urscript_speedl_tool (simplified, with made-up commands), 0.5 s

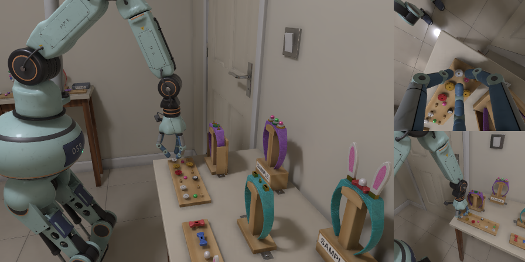R -86 479 933, 1 100 0, 97 -1 23, 25, tips 0 -21 145, 18 10 145, -18 10 145. Base. Camera 526, 0 39 92, 100 1 0

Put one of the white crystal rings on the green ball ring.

speedl(in_tool([0.000, -0.002, 0.032, 0.00, 0.00, 0.00]), a=5)
rq_move(208)
set_thumb([0.000, 0.001, 0.001])
set_index([-0.001, 0.000, 0.001])
set_middle([0.001, 0.000, 0.001])
set_base([0.000, 0.000, 0.000])
